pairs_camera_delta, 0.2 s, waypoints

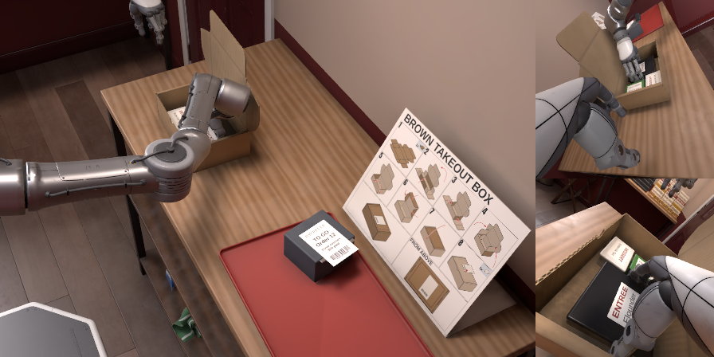R -145 -111 1977, 1 71 70, -44 -63 64, 104, tips 9 -12 132, 25 117 132, 7 113 135, -11 114 131. L -331 -402 2075, 5 74 67, -77 -40 50, 38, tips 12 -13 134, 16 -88 136, 6 -47 80, -11 -44 71. Base. Camera 1333, -1 -71 -70

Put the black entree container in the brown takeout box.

R: position x=+0 y=+2 z=+0 rotation rx=-0.1 ry=+0.5 rz=+0.6 thumb thumb_x=-1 thumb_y=-7 thumb_z=-3 index index_x=+0 index_y=+7 index_z=-5 middle middle_x=+0 middle_y=+7 middle_z=-3 ring ring_x=+0 ring_y=+7 ring_z=-3 | L: position x=+0 y=+0 z=+0 rotation rx=+0.1 ry=+0.0 rz=+0.0 grip=+1 thumb thumb_x=+0 thumb_y=+0 thumb_z=+0 index index_x=+0 index_y=+0 index_z=+0 middle middle_x=+0 middle_y=+0 middle_z=+1 ring ring_x=+0 ring_y=+0 ring_z=-1 | base forward=+0 left=+0 turn_left=+0.0
